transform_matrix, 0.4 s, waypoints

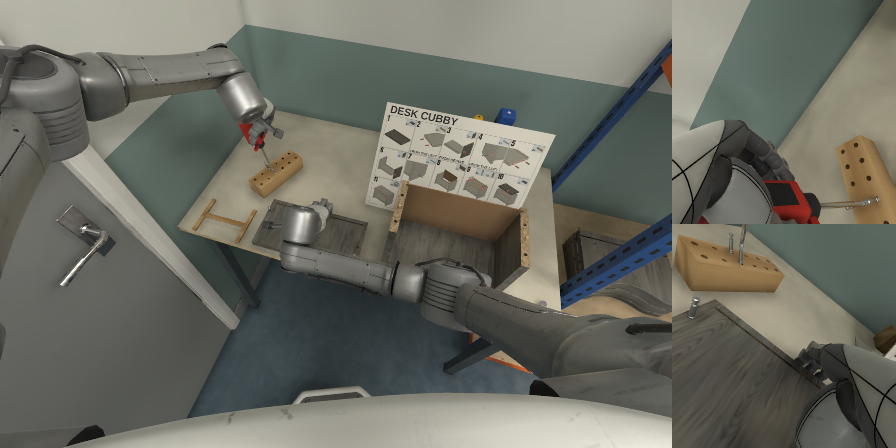R 609 18 806, -3 1 -100, 94 -35 -3, 104, tips 6 -37 116, 25 137 117, 6 136 118, -11 136 116. L 823 147 1001, 17 35 -92, -92 38 -2, 36, tips 14 -24 134, 24 -76 136, 7 -75 135, -10 -73 131. Base. Head -5 56. Camera 128 -5 1572, 55 -5 -83, -9 -100 0
right matrix: 0.348 0.937 -0.027 0.609 0.937 -0.348 0.011 0.018 0.001 -0.029 -1.000 0.806; gripper: 0.104; thumb: 0.006 -0.037 0.116; index: 0.025 0.137 0.117; middle: 0.006 0.136 0.118; ring: -0.011 0.136 0.116
left matrix: -0.343 -0.924 0.168 0.823 -0.856 0.381 0.350 0.147 -0.387 -0.024 -0.922 1.001; gripper: 0.036; thumb: 0.014 -0.024 0.134; index: 0.024 -0.076 0.136; middle: 0.007 -0.075 0.135; ring: -0.010 -0.073 0.131
base: 0.000 0.000 0.000
head: -0.089 0.976

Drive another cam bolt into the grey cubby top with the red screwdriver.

right matrix: 0.349 0.937 -0.014 0.609 0.937 -0.349 0.008 0.018 0.002 -0.016 -1.000 0.804; thumb: 0.004 -0.029 0.121; index: 0.025 0.136 0.118; middle: 0.006 0.135 0.118; ring: -0.011 0.134 0.117
left matrix: -0.345 -0.921 0.179 0.821 -0.801 0.388 0.455 0.125 -0.489 0.014 -0.872 1.003; gripper: 0.020; thumb: 0.028 -0.075 0.110; index: 0.022 -0.045 0.124; middle: 0.006 -0.063 0.131; ring: -0.010 -0.065 0.129
